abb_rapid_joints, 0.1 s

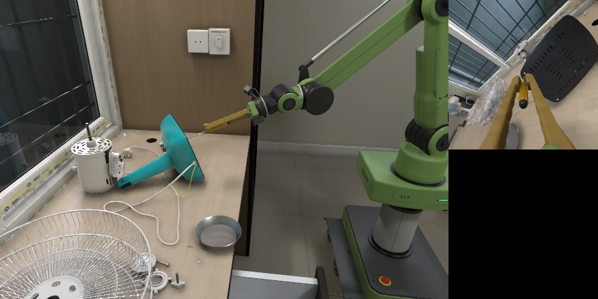R joints 69 18 127 -6 18 -137, 344 -814 205, 30 -90 -31, -83 -8 -55, 10. Torso joints 14. Camera 1252 -644 606, -88 -12 -46, -13 99 0
MoveAbsJ [69.2,18.2,126.9,-6.3,18.1,-137.0], vmax, fine, tool0;
g_MoveTo 9.5;
Set_torso [14.4];

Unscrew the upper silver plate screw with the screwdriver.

MoveAbsJ [69.5,18.3,127.2,-5.6,18.0,-112.2], vmax, fine, tool0;
g_MoveTo 0.1;
